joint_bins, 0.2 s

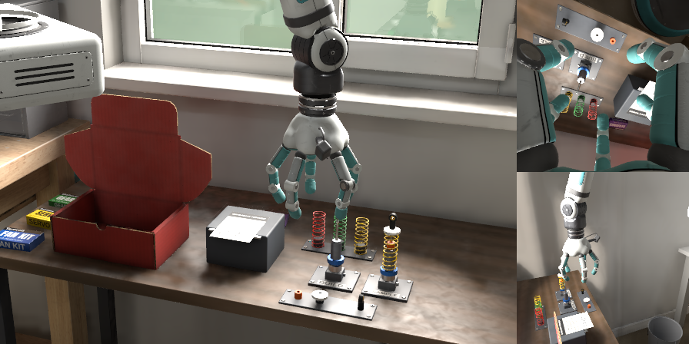R joints 12 50 110 0 21 -103, 526 -99 179, 0 0 -100, -3 100 0, 100, tips 0 -62 146, 53 -17 147, 33 45 147, -32 45 147, -53 -17 146. Torso joints 888. Base. Camera -226 -966 661, 55 75 -36, 81 -59 1

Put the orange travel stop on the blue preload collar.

129 129 132 128 123 129 131 128 132 128 123 129 128 125 123 128 131 123 128 133 130 128 128 128 128 128
